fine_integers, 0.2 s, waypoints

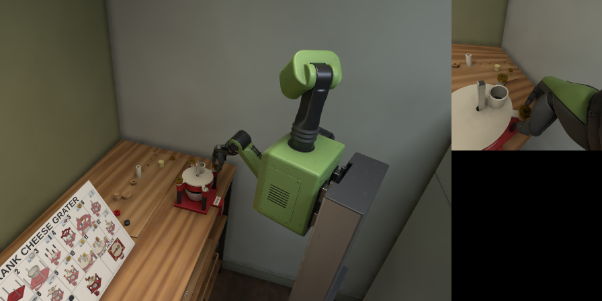R 469 -235 1001, 11 16 -98, 82 -58 0, 25, tips 15 19 124, 15 74 126, 6 44 67, -10 42 59. Base. Camera -173 699 1849, 45 -70 -56, -81 -59 9
46943,-23499,100121,-27032,-13946,-2568,2511,1529,1913,12411,1543,7433,12556,637,4415,6739,-991,4248,5876,0,0,0

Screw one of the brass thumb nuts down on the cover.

46968,-23484,100126,-27063,-13937,-2561,2668,1539,1804,12410,1546,7506,12554,636,4363,7273,-991,4152,6361,1,0,1
